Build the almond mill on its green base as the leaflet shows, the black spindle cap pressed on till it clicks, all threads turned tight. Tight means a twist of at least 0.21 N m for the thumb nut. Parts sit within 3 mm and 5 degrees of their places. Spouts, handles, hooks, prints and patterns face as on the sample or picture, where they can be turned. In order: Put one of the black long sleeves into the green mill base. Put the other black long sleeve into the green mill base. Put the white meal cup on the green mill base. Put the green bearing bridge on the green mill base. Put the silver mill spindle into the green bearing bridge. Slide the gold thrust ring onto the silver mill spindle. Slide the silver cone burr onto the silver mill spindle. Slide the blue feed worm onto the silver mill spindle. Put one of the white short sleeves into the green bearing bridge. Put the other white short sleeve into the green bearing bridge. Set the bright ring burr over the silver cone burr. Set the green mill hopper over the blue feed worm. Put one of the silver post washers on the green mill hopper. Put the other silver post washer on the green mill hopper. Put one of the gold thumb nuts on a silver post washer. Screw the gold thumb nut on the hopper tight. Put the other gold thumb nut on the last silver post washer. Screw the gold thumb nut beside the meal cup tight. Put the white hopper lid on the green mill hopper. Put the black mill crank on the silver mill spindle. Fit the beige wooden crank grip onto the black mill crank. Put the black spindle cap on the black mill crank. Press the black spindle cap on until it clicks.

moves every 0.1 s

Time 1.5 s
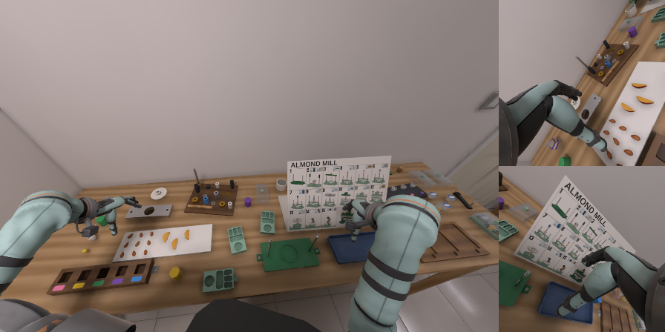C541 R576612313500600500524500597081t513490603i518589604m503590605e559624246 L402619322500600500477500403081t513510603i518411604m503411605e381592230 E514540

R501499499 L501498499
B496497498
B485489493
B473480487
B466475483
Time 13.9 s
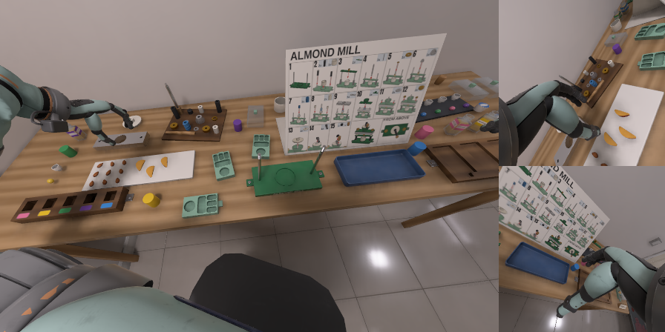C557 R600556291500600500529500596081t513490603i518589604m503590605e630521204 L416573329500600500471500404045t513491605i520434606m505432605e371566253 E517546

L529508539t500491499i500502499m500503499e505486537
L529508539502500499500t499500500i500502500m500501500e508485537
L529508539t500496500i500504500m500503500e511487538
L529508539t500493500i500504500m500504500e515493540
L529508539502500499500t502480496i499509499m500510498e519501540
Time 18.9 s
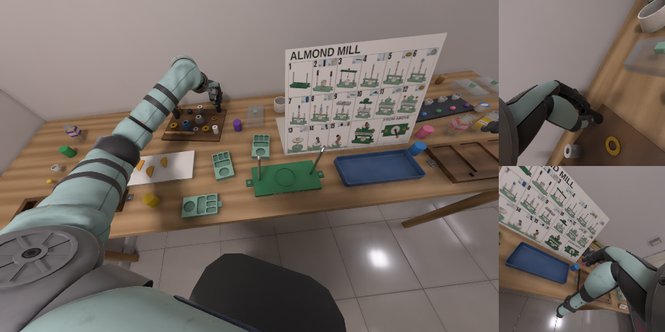C557 R600556290500600500529500596081t513490603i518589604m503590605e630521203 L464603395501600504470504405012t513473604i520449605m506448605e418574309 E517546

Lt501488496
L500497499t500490497i499505498m499505498
L500491499
L499482499t501491497m500504498
L499472499
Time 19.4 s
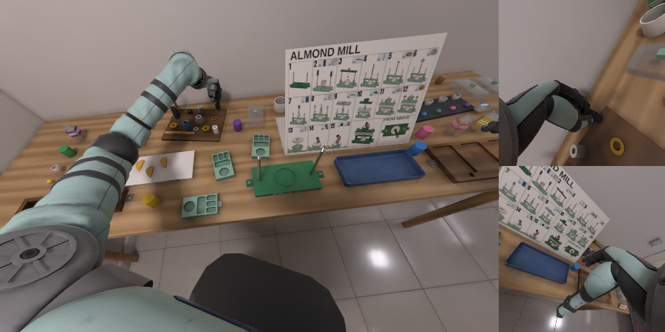C557 R600556290500600500529500596081t513490603i518589604m503590605e630521203 L464598395501600504470504405012t513473604i520449605m505448605e417573310 E517546

L501463497t501490497
L507458491500502500500
L515458484500504500500t501488496i499506498m500505498
L525469474500506500500t502487496i498507498
L533482466500507500500t502486496m499506498
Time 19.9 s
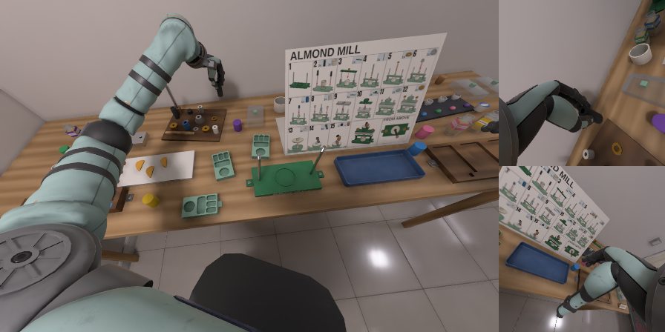C557 R600556290500600500529500596081t513490603i518589604m503590605e630521203 L472579386501600505464505407012t513473604i520449605m506447604e417565313 E517546

L536488463500508499500
L537489463499508499500
L537490462499509500500t502488496m500506498
L537490462500509500500t502489496m500505498
L537490462500509499500t502491497i499507498m501504498
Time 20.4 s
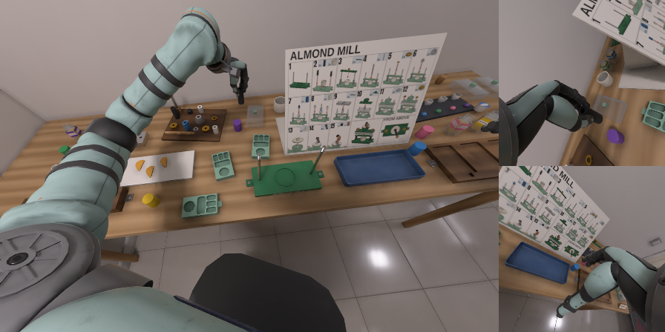C557 R600556290500600500529500596081t513490603i518589604m503590605e630521203 L493574366502600505449505414012t513472604i520448605m505448605e420564314 E517546

L537490462499509499500t501492497i499506498e519499507
L537490462499508500500m500503499e522498508
L537490463499508500500t501491497e524495508
L537490463499509500500t501488497i499506498m500504499
L537490462500509500500t501487496i499507498m500505498
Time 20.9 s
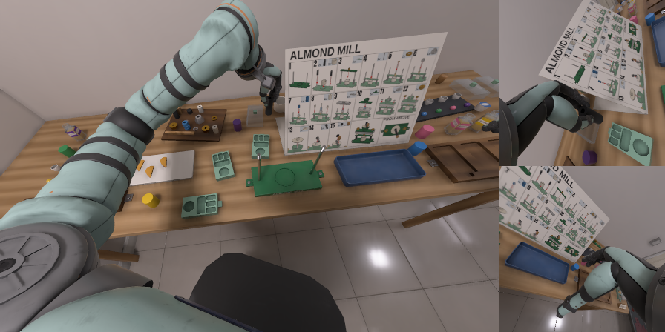C557 R600556290500600500529500596081t513490603i518589604m503590605e630521203 L514569345502600504436504423012t513473604i520449605m505448605e431561318 E517546

L536489462500508499500t501486496i499508498m500506498
L536489463499508499500t502487496
L536490463499509499500t502489496i499507497m500505498e534493503
L535490463500509500500t502491497i499506497m500504498e535494501
L533490465500508500500t501492498i499505498m500503499e534492500
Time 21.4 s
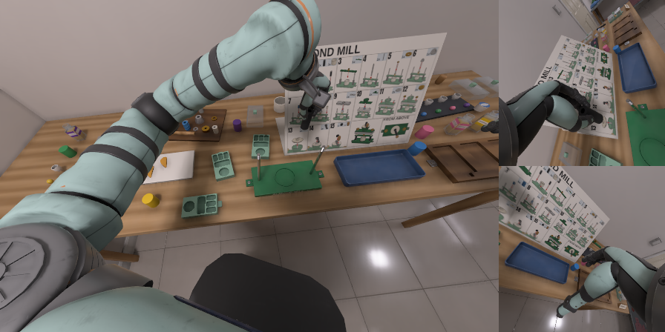C557 R600556290500600500529500596081t513490603i518589604m503590605e630521203 L535564325503600504425504434012t513473604i520449605m505448605e449556320 E517546

L530491468500507499500t501492498e532492498
L522497476500505499500t501489496i498507498m500504498e523498497
L513501485499503499500m500505498
L504502493499502499500t501489497
Lt502488497
